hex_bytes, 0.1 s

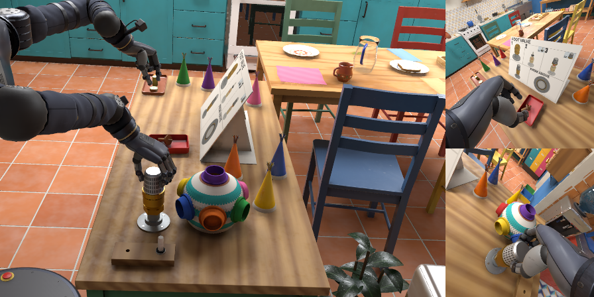R -132 666 992, -1 100 1, 100 1 4, 42, tips 15 19 124, 21 76 126, 4 75 125, -12 71 122, -27 74 109. L -177 541 1352, 32 93 -16, -46 0 -89, 16, tips 15 -25 124, 15 -69 126, 7 -44 74, -10 -40 66, -21 -38 59. Base. Camera 1615, 4 50 87, 100 -7 0

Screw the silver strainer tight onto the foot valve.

7FF7F97FD7FB80DAACBAE80080E7F58017E67F67FF7F07F38007E98007FF7D3800800800800800800800D42800800800800800800800800800800800800800800800800800800
